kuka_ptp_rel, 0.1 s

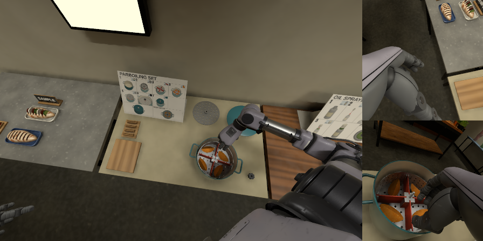R joints -27 53 117 85 -76 -80, 233 -347 167, -8 2 -100, -10 100 2, 31, tips 15 24 124, 23 70 125, 5 70 125, -11 40 66, -27 38 59. L joints -11 99 134 73 -66 118, 426 384 446, 3 -51 -86, -47 -77 44, 96, tips 15 12 123, 26 -105 124, 5 -106 125, -16 -106 122, -40 -102 103. Torso joints 693. Base. Head -35 66. Camera 209 -34 933, 33 -23 -91, -57 -82 0

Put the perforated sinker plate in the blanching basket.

R: PTP_REL {A1 -1.99, A2 2.34, A3 0.44, A4 -0.53, A5 7.83, A6 2.42}
R: GRIP(30.6)
